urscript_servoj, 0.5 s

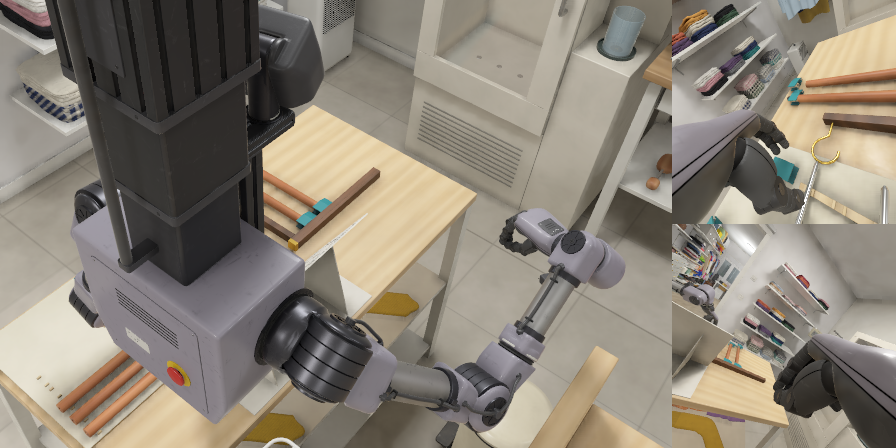R joints 39 27 88 87 -90 -49, 602 -248 1143, 17 47 -86, 29 81 50, 0, tips 15 41 123, 21 51 125, 5 49 125, -12 41 60, -27 39 55. L joints -7 19 107 -8 -76 58, 422 427 881, 3 -7 -100, -64 -77 3, 58, tips 15 -11 124, 24 -83 125, 5 -84 126, -11 -40 66, -27 -38 59. Torso joints 533. Base. Camera -431 -546 2231, 56 39 -73, 62 -78 5
servoj([0.6824, 0.4731, 1.5335, 1.5197, -1.5683, -0.8565]) # right
rq_move(255) # right
set_thumb([0.015, 0.041, 0.123]) # right
set_index([0.021, 0.051, 0.125]) # right
set_middle([0.005, 0.049, 0.125]) # right
set_ring([-0.012, 0.041, 0.060]) # right
set_little([-0.027, 0.039, 0.055]) # right
servoj([-0.1303, 0.3280, 1.8740, -0.1482, -1.3324, 1.0159]) # left
rq_move(101) # left
set_thumb([0.015, -0.011, 0.124]) # left
set_index([0.024, -0.083, 0.125]) # left
set_middle([0.005, -0.084, 0.126]) # left
set_ring([-0.011, -0.040, 0.066]) # left
set_little([-0.027, -0.038, 0.059]) # left
set_torso([0.533])
set_base([0.000, 0.000, 0.0000])

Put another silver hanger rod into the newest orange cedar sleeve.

set_thumb([0.016, 0.044, 0.123]) # right
set_index([0.021, 0.049, 0.124]) # right
set_middle([0.005, 0.048, 0.124]) # right
servoj([-0.2003, 0.1686, 1.9999, -0.3187, -1.5691, 1.2168]) # left
rq_move(191) # left
set_thumb([0.015, -0.029, 0.125]) # left
set_index([0.022, -0.066, 0.125]) # left
set_middle([0.005, -0.066, 0.126]) # left
set_ring([-0.011, -0.040, 0.065]) # left
set_little([-0.027, -0.037, 0.059]) # left
